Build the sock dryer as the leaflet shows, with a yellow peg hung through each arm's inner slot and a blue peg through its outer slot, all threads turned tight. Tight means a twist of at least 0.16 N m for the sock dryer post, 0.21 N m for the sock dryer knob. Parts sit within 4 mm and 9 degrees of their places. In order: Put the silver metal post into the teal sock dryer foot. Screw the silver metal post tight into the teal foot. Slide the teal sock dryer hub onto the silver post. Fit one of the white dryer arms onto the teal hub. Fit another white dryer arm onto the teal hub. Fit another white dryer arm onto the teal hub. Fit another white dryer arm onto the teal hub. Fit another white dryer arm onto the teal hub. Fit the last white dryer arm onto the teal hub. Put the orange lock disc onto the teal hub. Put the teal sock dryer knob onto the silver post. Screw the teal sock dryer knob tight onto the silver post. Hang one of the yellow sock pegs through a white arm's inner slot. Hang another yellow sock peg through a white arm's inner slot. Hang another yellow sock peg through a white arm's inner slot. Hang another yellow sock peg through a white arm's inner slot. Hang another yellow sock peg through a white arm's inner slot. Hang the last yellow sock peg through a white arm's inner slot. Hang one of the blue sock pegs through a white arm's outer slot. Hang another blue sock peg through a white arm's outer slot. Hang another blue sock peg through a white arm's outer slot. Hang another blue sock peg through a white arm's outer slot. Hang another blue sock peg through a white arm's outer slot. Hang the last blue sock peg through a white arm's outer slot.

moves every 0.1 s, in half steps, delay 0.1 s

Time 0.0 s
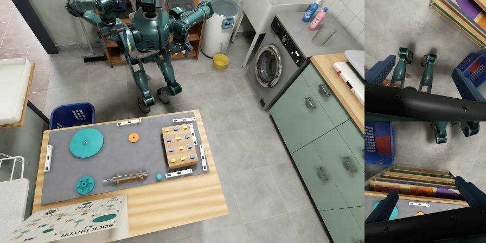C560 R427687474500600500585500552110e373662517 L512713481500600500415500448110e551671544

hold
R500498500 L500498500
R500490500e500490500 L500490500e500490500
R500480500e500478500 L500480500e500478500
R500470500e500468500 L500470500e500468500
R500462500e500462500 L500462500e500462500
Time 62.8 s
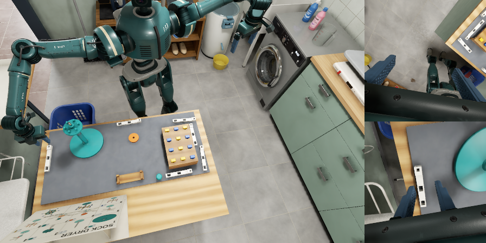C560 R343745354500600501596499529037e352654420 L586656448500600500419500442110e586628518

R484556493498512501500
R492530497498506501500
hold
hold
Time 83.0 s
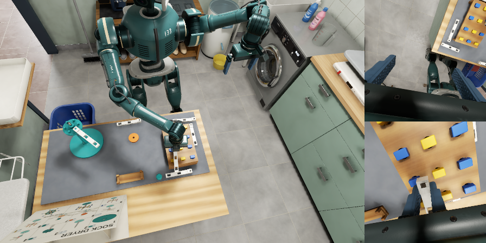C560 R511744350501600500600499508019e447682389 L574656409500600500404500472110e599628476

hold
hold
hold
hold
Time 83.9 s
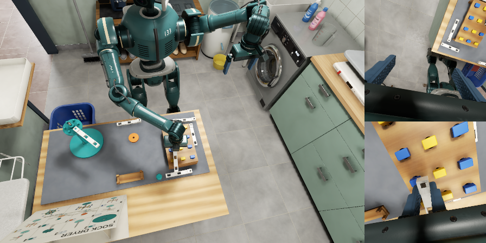C560 R511743350500600500600500508019e446681388 L575656409500600500404500472110e599628476

R434450501
R405448500499502503500
R383448500500504504500
R373450502500504504500
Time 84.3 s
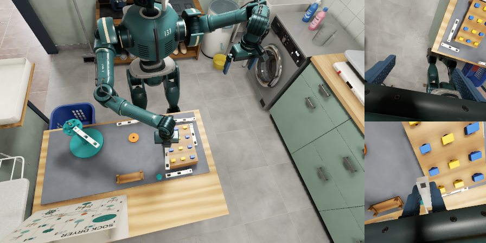C560 R497731350500600499600500506019e430677384 L575656409500600500404500472110e599628476

R370450503499504503500
R370452503499504503500
R369456501501504502500
R369458501501506502500
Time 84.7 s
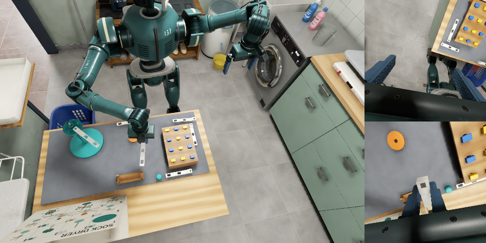C560 R469720350498600497600502503019e403673386 L575656409500600500404500472110e599628476

R369460501
R372466502501504502500
R372472502503504501500
R372478502502504499500
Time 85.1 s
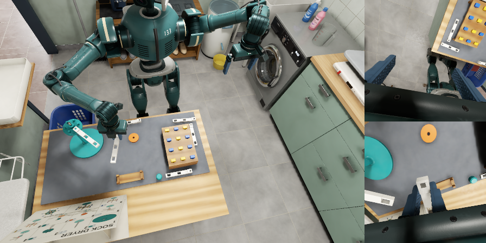C560 R440712350497600497600503500019e381669395 L575656409500600500404500472110e599628476

R372486502501504497500
R372492502501504497500
R375498501502506499500
R386504501502504499500
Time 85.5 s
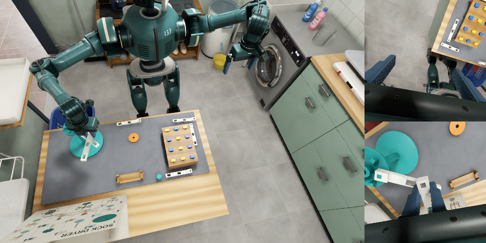C560 R411708350499600498600501497019e365667408 L575656409500600500404500472110e599628476

R399506502501504497500
R425506502
R452506500
R478504498
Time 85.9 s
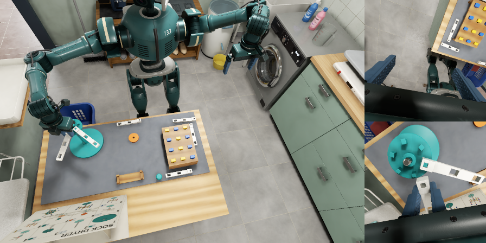C560 R389709351501600500600499494019e357666418 L575656409500600500404500472110e599628476

hold
R500500500
hold
hold
R502500504
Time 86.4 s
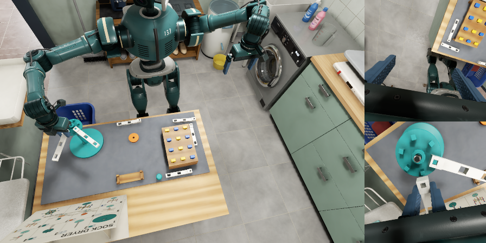C560 R386710350500600499600500494019e356666419 L575656409500600500404500472110e599628476

R502502510500502500500
R503504512
R500506511
R500506511500502500500
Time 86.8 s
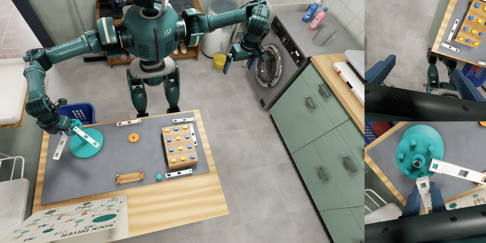C560 R387710352500600499600500493019e356666420 L575656409500600500404500472110e599628476

R501506508
R502508504
R500510500
R499510498
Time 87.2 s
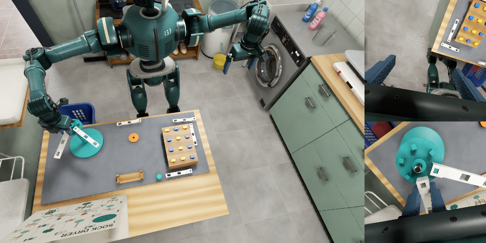C560 R387712354500600499600500492019e355666422 L575656409500600500404500472110e599628476

R500512500
R500500500
hold
hold
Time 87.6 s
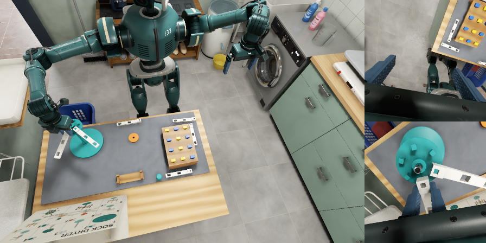C560 R387712354500600499600500492019e355666422 L575656409500600500404500472110e599628476

R500500500
hold
hold
R500498500
R499488498
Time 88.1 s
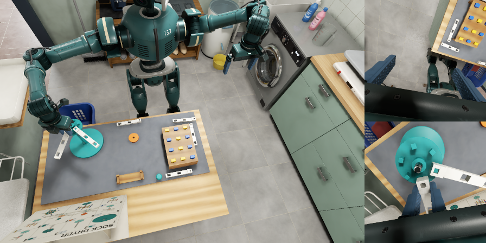C560 R387712354500600499600500492019e355667422 L575656409500600500404500472110e599628476

R500480496
R499486487
R497496482
R498500486
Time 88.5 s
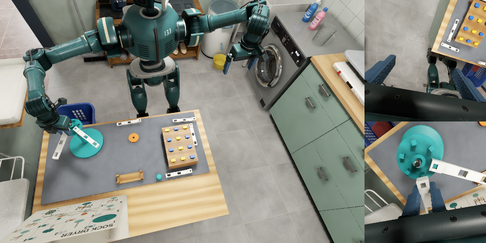C560 R386710352500600499600500492019e356666420 L575656409500600500404500472110e599628476

R500500496500500500500
R500498500
hold
hold
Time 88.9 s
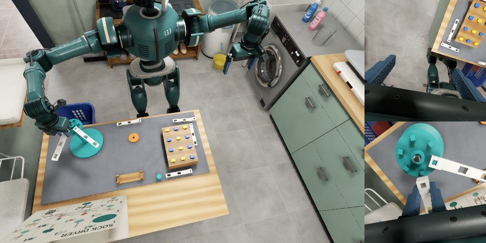C560 R386709351500600500600500492019e357667419 L575656409500600500404500472110e599628476

hold
R501502502
R500504506
R500504511
R500504511
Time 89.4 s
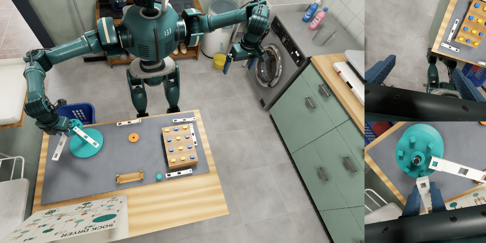C560 R386710351500600500600500492019e356667420 L575656409500600500404500472110e599628476

R502506510
R501506508502502499500
R500508506
R499510503500500500500
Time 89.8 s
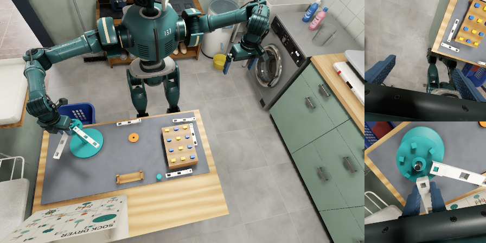C560 R386711353501600500600500491019e355667421 L575656409500600500404500472110e599628476

R500510500
R500510500
R500512500
R500512500
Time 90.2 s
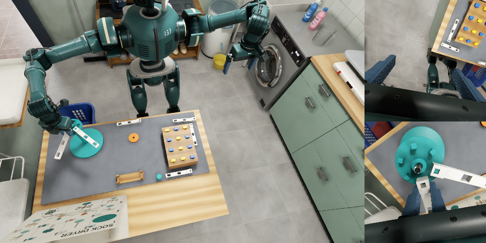C560 R386714353500600500600500491019e355667422 L575656409500600500404500472110e599628476

R500512500
R500510500500500500512
R500508500
hold
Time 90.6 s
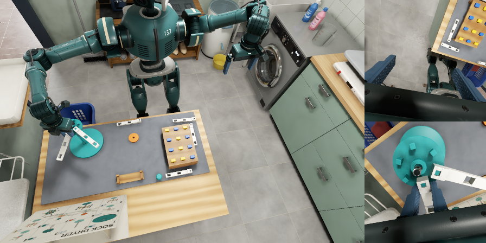C560 R386716353500600500600500491027e355667422 L575656409500600500404500472110e599628476

hold
hold
hold
R500482500
R501462502500502500507
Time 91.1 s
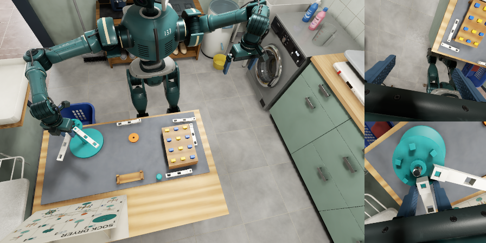C560 R386716354500600500600500491031e355667422 L575656409500600500404500472110e599628476

R512450508500506500500
R525450518500512500500
R544460530503522497500
R562476542505532491500
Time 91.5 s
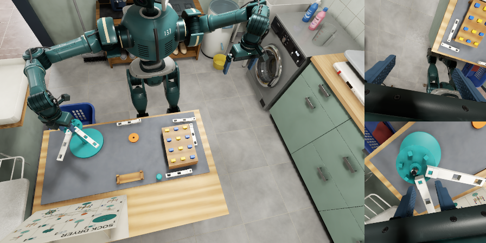C560 R390705356501600500599499484038e355666421 L575656409500600500404500472110e599628476

R577500553507540491500
R582526558507544491500
R584548559508544493500
R584562559509546494500
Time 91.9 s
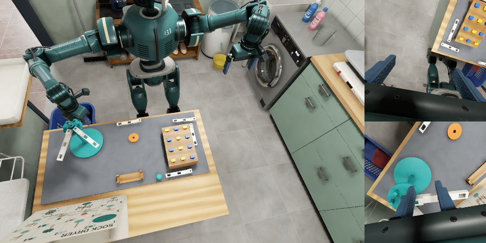C560 R407707368508600503589495455038e355666422 L575656409500600500404500472110e599628476

R586576558507546497500
R586584558504546500500
R584588559503546503500e523520467
R582590558502546506500e534528456
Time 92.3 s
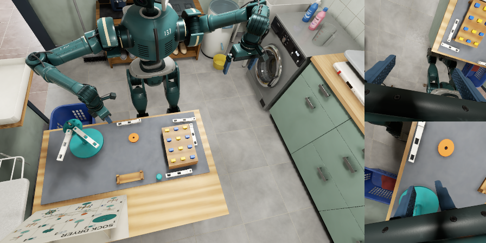C560 R426725382510599505568497427038e356670420 L575656409500600500404500472110e599628476

R581588556499546509500
R579586556498544512500
R573578552496542510500
R564570545495538509500
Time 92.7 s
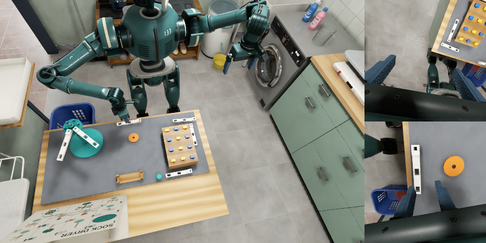C560 R444744395503600502540501408038e367679408 L575656409500600500404500472110e599628476

R548556534498528505500
R531540522501518502500
R515522509500508500500
hold
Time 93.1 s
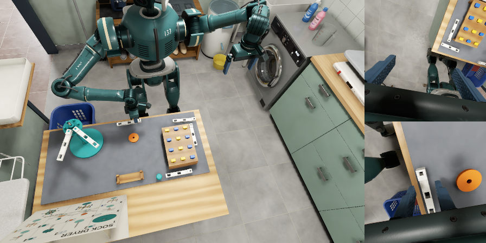C560 R453755402500600501522501403038e378690402 L575656409500600500404500472110e599628476

hold
hold
hold
R501512502
R500526504
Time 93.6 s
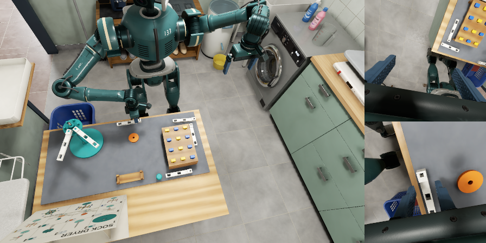C560 R454755401500600500522500403038e379691402 L575656409500600500404500472110e599628476

R500536506
R502540504500498500500
R501536502
R501526502
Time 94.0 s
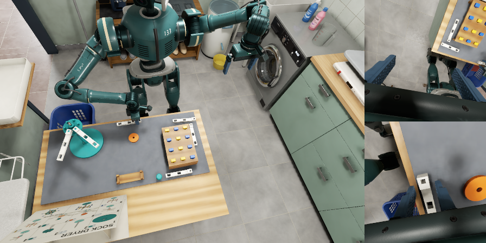C560 R454764403500600500523500403038e380694402 L575656409500600500404500472110e599628476

R500514500
R500506500
hold
hold
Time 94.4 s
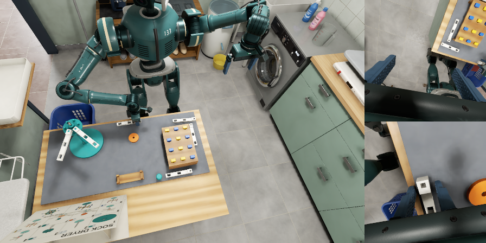C560 R454766403500600500523500403038e380696403 L575656409500600500404500472110e599628476

R500500500500500500462
hold
hold
hold
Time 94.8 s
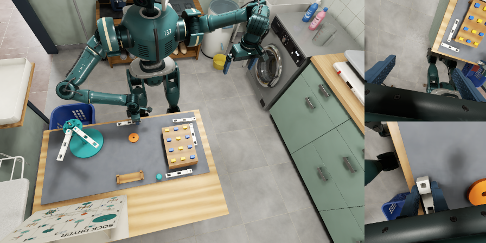C560 R454766403500600500523500403020e380696403 L575656409500600500404500472110e599628476

hold
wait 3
R497480499
R490460497500504500500
R472442490500510500500
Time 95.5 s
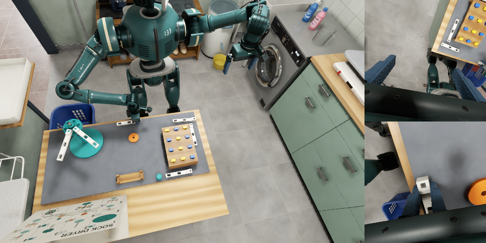C560 R454765403500600500523500403019e380695403 L575656409500600500404500472110e599628476

R451430481500514500500
R433418473501520502500
R421412470500524504500
R413408466500526504500
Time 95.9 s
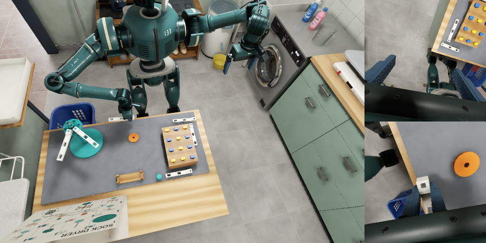C560 R444749398500600500512500401019e369685407 L575656409500600500404500472110e599628476

R408406466502528504500
R408408466502528504500
R408408466502528504500
R408412466501528502500
